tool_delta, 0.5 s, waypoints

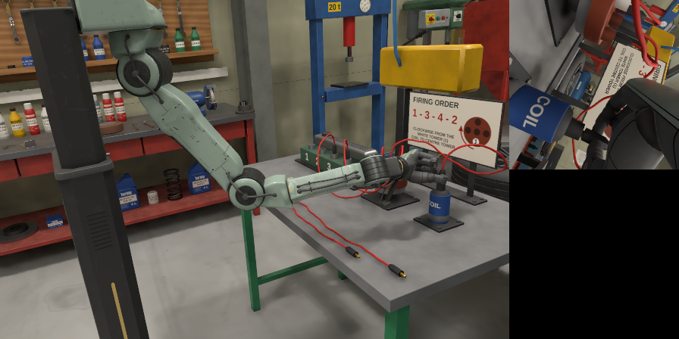R 522 425 1048, 96 24 -14, 16 -4 99, 2, tips 21 41 127, 24 70 130, 8 54 75, -14 52 67. Base. Camera 575, -3 32 95, 100 8 0

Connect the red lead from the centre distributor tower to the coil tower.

R513497503517500503498t505522488i505476485m500500500r500500499 B500500500
